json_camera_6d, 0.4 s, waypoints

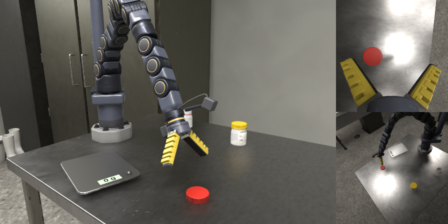R 45 109 554, 28 94 -20, -67 5 -74, 88. Camera 346, -2 -97 -24
{"arm": {"position": [0.045, 0.109, 0.554], "rotation": [0.689, -0.340, -0.640, -0.668, 0.046, -0.743], "gripper": 0.088}}

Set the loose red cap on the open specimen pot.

{"arm": {"position": [0.045, 0.139, 0.608], "rotation": [0.612, -0.516, -0.600, -0.591, 0.206, -0.780], "gripper": 0.088}}
